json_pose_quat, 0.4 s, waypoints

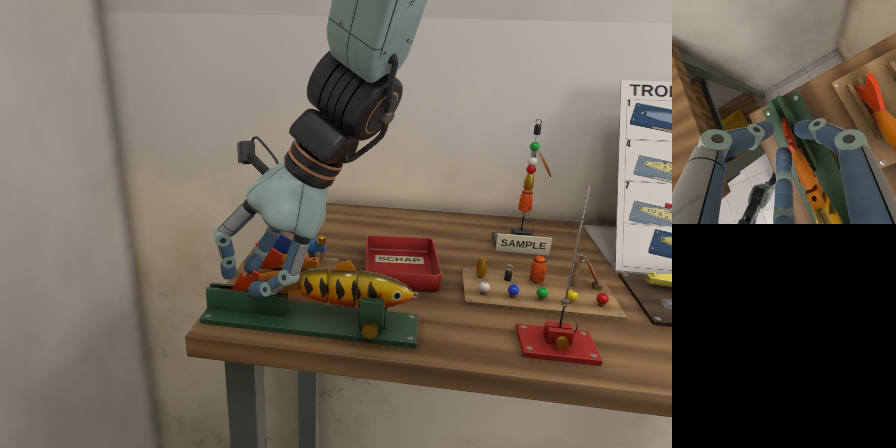R 537 -65 912, 38 32 -87, -24 -87 -42, 26, tips 0 -21 147, 19 10 146, -19 10 147. Base. Camera 31 216 1207, 71 -59 -37, -63 -77 2
{"arm": {"position": [0.537, -0.065, 0.912], "rotation": [0.195, -0.954, 0.158, -0.165], "gripper": 0.026, "thumb": [0.000, -0.021, 0.147], "index": [0.019, 0.010, 0.146], "middle": [-0.019, 0.010, 0.147]}, "base": [0.000, 0.000, 0.000]}

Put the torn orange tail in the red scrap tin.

{"arm": {"position": [0.537, -0.066, 0.907], "gripper": 0.021, "thumb": [0.000, -0.015, 0.147], "index": [0.015, 0.008, 0.147], "middle": [-0.015, 0.009, 0.147]}}
